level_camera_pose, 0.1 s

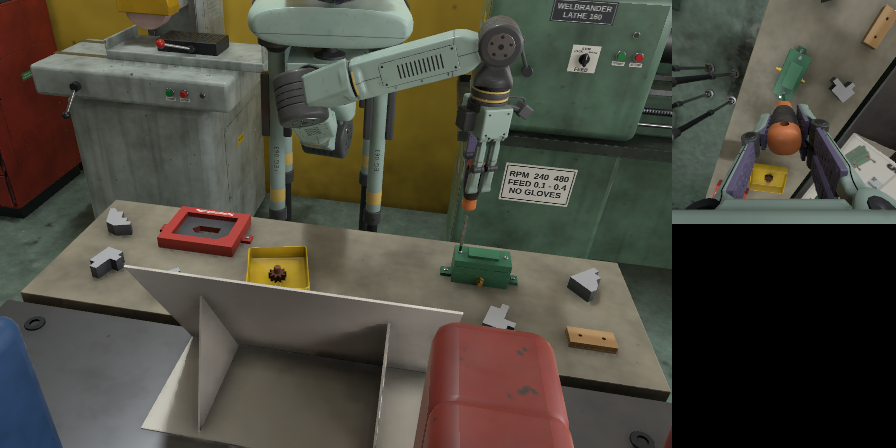R 268 468 907, 0 100 0, 25 1 -97, 31. Base. Camera 1594, 2 54 84, 100 -3 0
R567617477500600500525501403031 B500500500

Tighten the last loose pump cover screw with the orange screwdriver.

R567618477500600500472500404022
